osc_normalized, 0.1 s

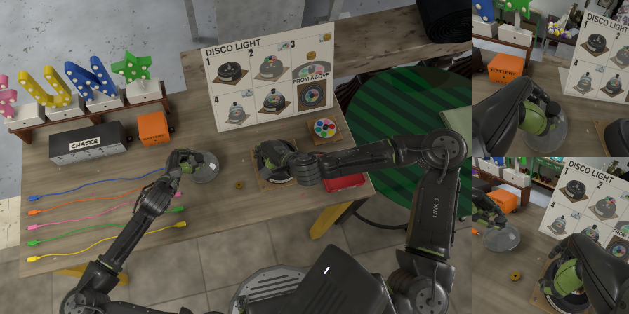R 473 16 118, 4 36 -93, 100 7 7, 27, tips 15 18 124, 16 76 125, 6 44 73, -10 40 65, -21 39 59. L 543 192 94, 22 -76 -61, -96 -28 0, 10, tips 15 -29 124, 15 -63 126, 6 -45 63, -10 -43 56, -22 -42 51. Base. Camera 81 135 1084, 41 -5 -91, -21 -98 -4

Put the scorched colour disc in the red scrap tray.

[0.019, -0.081, -0.002, 0.091, 0.001, -0.050, 0.47, 0.001, 0.017, -0.001, 0.001, -0.022, -0.001, 0.000, 0.000, 0.000, 0.000, 0.000, 0.000, 0.000, 0.000, 0.000, 0.000, 0.000, 0.000, 0.000, 0.000, 0.000, 1.00, 0.000, 0.000, 0.000, 0.000, 0.000, 0.000, 0.000, 0.000, 0.000, 0.000, 0.000, 0.000, 0.000, 0.000, 0.000, 0.000, 0.000, 0.000]
